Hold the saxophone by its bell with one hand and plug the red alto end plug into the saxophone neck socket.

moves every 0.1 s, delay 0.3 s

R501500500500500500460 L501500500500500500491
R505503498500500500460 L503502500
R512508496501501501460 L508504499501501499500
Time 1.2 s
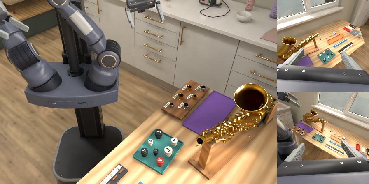C540 R399604453588541475485474405110e328596542 L513610483527550418404512476110e424590507

R523517492502503501500 L516508497502501497500
R534526487503504501460 L526513496504502496500
R541531484503504501460 L533517495505502495500
R544533483503504502470 L537520494505503494500
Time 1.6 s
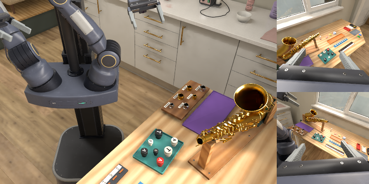C540 R403606452587541474484474405099e328595541 L516611483527551418404514477101e425589507

R543532483503505502500 L537520494505503494500e531487503
R544532483504505501500 L537520494505502493500e533487502
R544533484504505501500 L538519495505502493500e533489503
R543533484503505501500 L537519495505502494500e535490504
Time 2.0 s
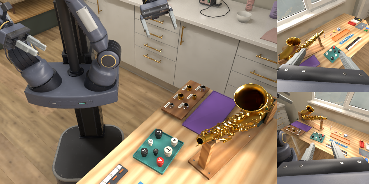C540 R420620445585545472479478405047e330590531 L529618480528554421404522482101e435584510

R543534484503505501500 L538520495505502494500e536492503
R543533484503505501500 L537519494505502493500e536494502
R543533483503505502500 L536520494505503493500
R543532483503504502500 L537519495505503493500
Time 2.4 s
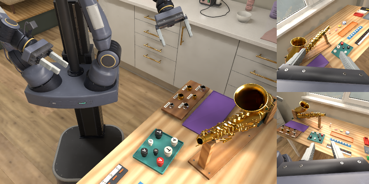C540 R438634438582548468473483405047e337583513 L545627478530557424406532487101e450579511

R543532484503504501500 L537519495505502494500
R543532485503505501500 L536519495505502494500
R543533484504505501500 L537519495505503493500
R544532484503505501500 L537519496505503493500
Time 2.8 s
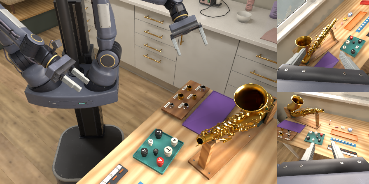C540 R457648431578552466468487406047e350580490 L562635476533560427409542494101e466577512

R543533483503505501500 L537519495505502493500
R542532484503505501500 L536518495505502493500
R542532484503505501500 L536518495505502493500
R541531484503504501500 L535518496505502494500
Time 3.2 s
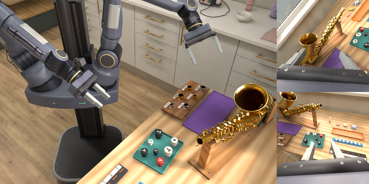C540 R475662425575555463461491408047e369584472 L578644473535562430414550502101e483578512

R542532484503504501500 L536518496505503494500
R542531484503505501500 L536518496505503493500
R542532484504505502500 L536518496504502493500
R542532484504505501500 L535518495504502493500
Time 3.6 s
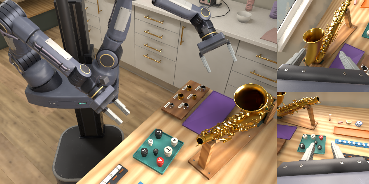C540 R494677418571559461456495411047e391593462 L594653471538564433419557509101e498582511

R542531485502504501500 L534518494504502494500
R540532484502504501500 L531518492504502495500
R534533488 L525517491503501496500e525518498
R525535490500501500500 L517515489
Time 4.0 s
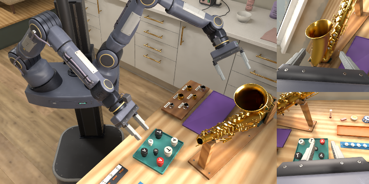C540 R512691410567563460449499414047e418604469 L610661468542565436425564516101e512588508

R516530492500501500500 L509511490
R510520495 L504507492500500499500
R505509498 L502503496
L500501499
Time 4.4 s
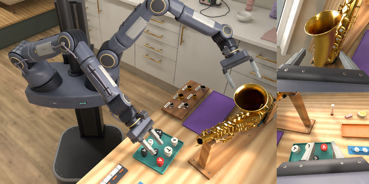C540 R525706405564565459447500415047e438625476 L620668463543565438428566520101e523596507

R499500501
R499499501
hold
hold
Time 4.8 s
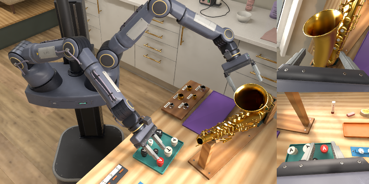C540 R527711404564565459446500416047e441632475 L621670462544565438428567520101e525597506

hold
R498498502 L498497502
R497498502
L498498502
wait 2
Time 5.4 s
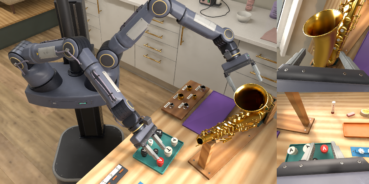C540 R527711404564565459446500416047e441631475 L621670462544565438428567520101e524597506

R499502500 L501503497
R500505500 L503508492
R500510499 L507515486
R500511499500500499500 L509518483
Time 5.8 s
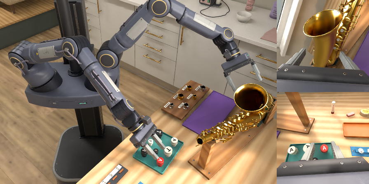C540 R526710404564565459446500416047e440631475 L621670462544565438428567520101e524597506

R500513499 L509518483
R501513500 L508515485
R501513500 L508514487
R500511500 L509513487
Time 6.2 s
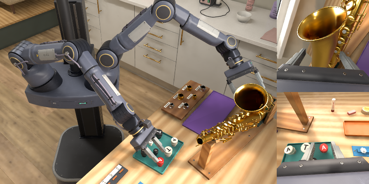C540 R527715403565564459446500416047e441634473 L624677455543565438428567520101e529601504

R499509500 L507510490
R500505500 L504506494
L501502498
hold
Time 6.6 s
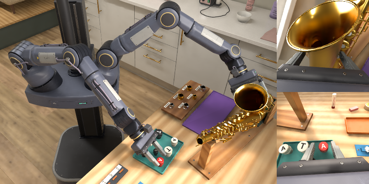C540 R528721403565564459446500416047e441638470 L628683449543565438428567520101e534607501

hold
R498499501500500500460 L499499501499499500460
R498499501500500500460 L499499501499499500460
R498499501500500500460 L499499501500500500460
hold
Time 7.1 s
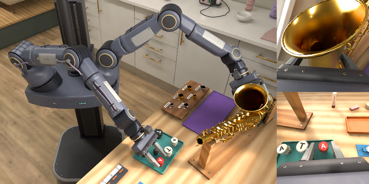C540 R528722403565564459446500416047e441640470 L629685448544565438428567520101e535609500

R499499501500500499463 L499498501500500500460
R499499501 L498499501500500500460
L498499501500500500490
R498499501 L498499501500500500490
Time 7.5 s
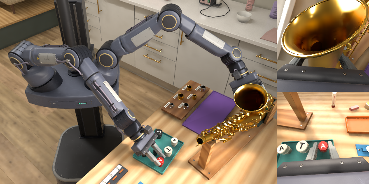C540 R528722403565564459446500416029e441640470 L629685448544565438428567519086e535610500

L498499501500500500490
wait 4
R499491501501499499500 L498498501
R499482502502497496500 L497496501499500502500
R499468503504495493500 L497494501498500503500
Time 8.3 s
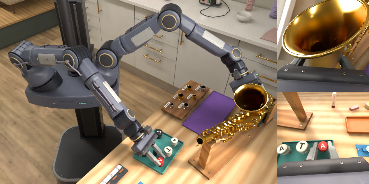C540 R528722402565564459446501416029e441639469 L629685448544565438428567519086e535609500

R498458503506493490500 L496491501497500504500
R496454505507491488500 L495488501495500506500
R494456506508490487500e462484467 L495486501495500507500
R493455507508490487500 L495484502494500507500
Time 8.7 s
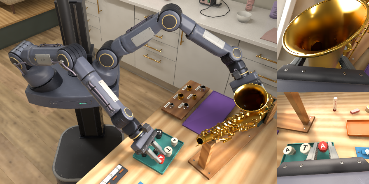C540 R528715403570562464450506414029e435634464 L629685448543565437428567519086e535609500

R492455506508490487500 L494484503494500506500
R492456507508490486500 L494486504495502504500
R492456506508490486500 L494487506497505503500
R492458506508490487500 L494488508497506502500
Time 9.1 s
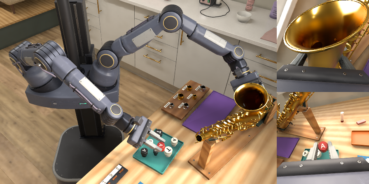C540 R527696404583551480464524410029e419625450 L628684448537565433424562518085e536611501

R492457506508490487500 L495489508497505501500
R491455506508491487500 L496490508498505501500
R492457506508491487500 L496487508499505501500
R499464507507491488500 L496488507499503500500
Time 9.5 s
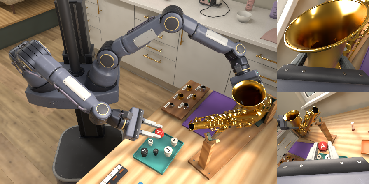C540 R525678407593536498483539410029e409621445 L626683449529564429423560523085e538612502

R507475507506492490500 L497490505498502499500
R511487506504495493500
R510496505502498496500 L498493503498501501500
R505499504
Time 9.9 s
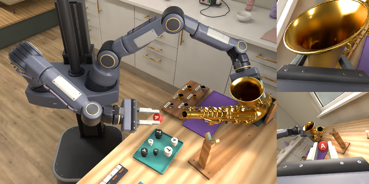C540 R523661409597518514503551414029e404621442 L625681452523564427425559528085e539613504

R500499502500500499500
hold
R498499501
L498493502498500501500
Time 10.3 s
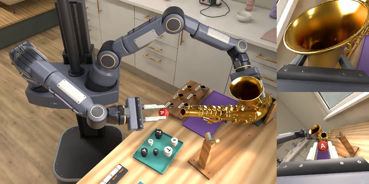C540 R527658410598510519511554416029e408626441 L625681452522564426425559529085e539614504

hold
hold
hold
L497493502498500500500
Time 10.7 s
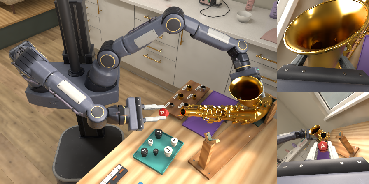C540 R527658410598510519511554416029e408626441 L625681452521563426425559529085e539614504

hold
R497499502
hold
hold
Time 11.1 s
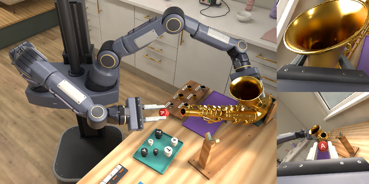C540 R527658410598510519511554416029e408626441 L625682452521563425425559529085e539614504

hold
R501496500500502496500
R505493499501504493500
R510491497502507489500
R513489496502509485500
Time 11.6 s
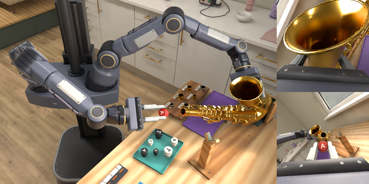C540 R527658410598510519511554416029e407626441 L625682452521563425425559529085e539614504

R512489496503510484500
R511489495503509485500
R507491497502507489500
R504494498501505493500
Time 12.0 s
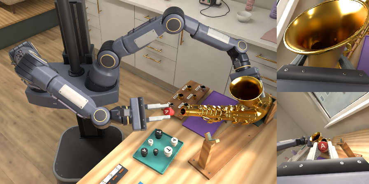C540 R532655409599495510511554417029e407632438 L625681452521563425425559529085e539614504

R504498502500502496500
R506501505
R506503506
R505502505
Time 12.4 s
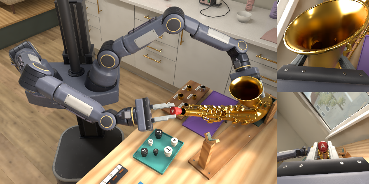C540 R536652406598479499511555417029e409640436 L625682452521563425425559529085e539614504

R504503506
R503502505
R502501505
hold
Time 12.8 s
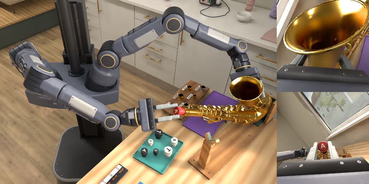C540 R539653408597478499512555417029e412643437 L625682452521563425425559529085e539614504

hold
hold
R498498504
R495497503
R494496502
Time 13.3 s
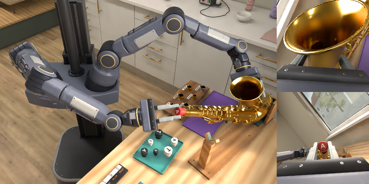C540 R540654408597477498511555417029e413644437 L626682452522563426425560528085e539614505

R495496501500500500500
R496498501
hold
L498492503
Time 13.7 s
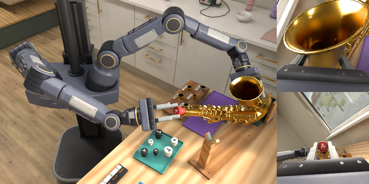C540 R539653408597478499512555417029e412643437 L625682452521563425425559529085e539614504

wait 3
R499499502
R500500502
R501500503
R502500504
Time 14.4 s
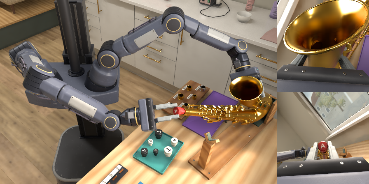C540 R539653408597478499512555417029e411642437 L625681452521563425425559529085e539614504

R502501504
R501500503
L497493502
hold
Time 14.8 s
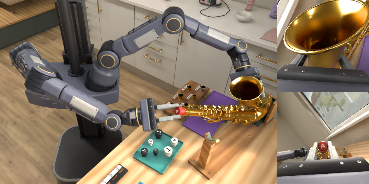C540 R540654409597478499512555417029e412643437 L625681452521563425425559529085e539614504

hold
R501501504
R505503506
R506504507
R505503508
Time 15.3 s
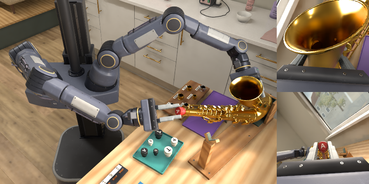C540 R541654409597478499512555417029e413644438 L625681452521563425425559528085e539614505

R504502508
R504501508
R504501508
hold
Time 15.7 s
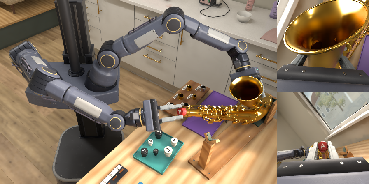C540 R543656410597477499511555417029e415645438 L625682452522563425425560529085e539614505

hold
R500499505
R498497503500499501514
R497496502
hold
R498498502
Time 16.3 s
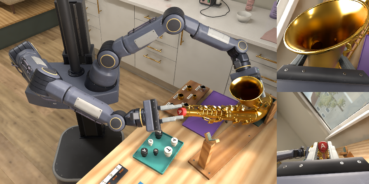C540 R543656410597477498511555417029e415646438 L626682452522563426425560529085e539615505

hold
L498492502
R496498501
R490499500
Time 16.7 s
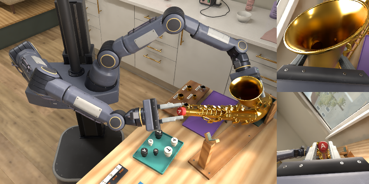C540 R543656410598478499512555417041e415645438 L625682452521563425425559529085e539614505

R481499500e488493494
R466502499
R456504500
R453506500
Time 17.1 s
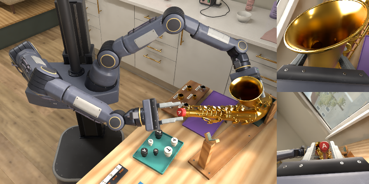C540 R542656410598478499511555417043e414644438 L625682452521563425425559529085e539614504

R459506502
R471504503
R483502503
R491500502
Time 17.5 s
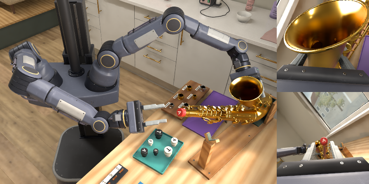C540 R526658409598478498511555417043e399640431 L625681452521563425425560529085e539614504

hold
R498499501
hold
hold
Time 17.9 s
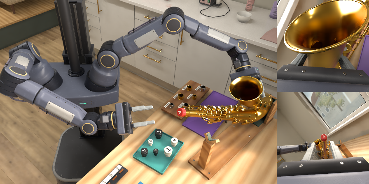C540 R518660409598478499511555417043e391638429 L625681452521563425425560529085e539615504

L499492501498497501500
L501492500497495501500
L501492499497493502500
L502492499497493502500
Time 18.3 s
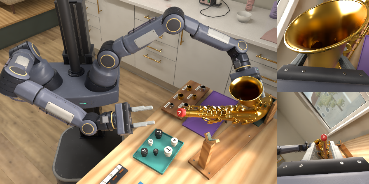C540 R518660409598478499512555417043e391638429 L625681452522563425425560529085e539615504

L502492498498492501500
L503492498498492500500
L502493498499493500500
L501493499500493500500
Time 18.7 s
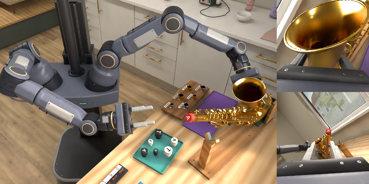C540 R518660409598478499512555417043e391638429 L627681450528562426422559519085e538613504

L499495499501495498500
L498496500502497496500
L497496501502499496500
L497496502502500497500
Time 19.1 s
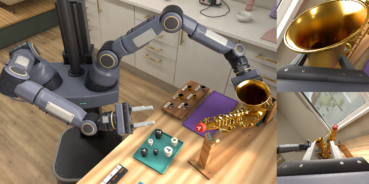C540 R518660409598478499512555417043e391638429 L629682448536562431421560512085e537611502

L497496502501500498500
L497495502500499498500
L498496503
L498496503500500499500
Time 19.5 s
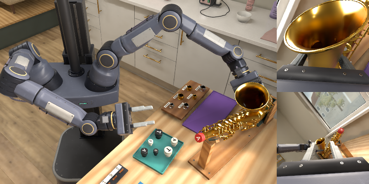C540 R518660409598478499512555417043e391638429 L629684448541564434424563514085e536610501

L498497503500500499500
L499497503500500499500
hold
hold
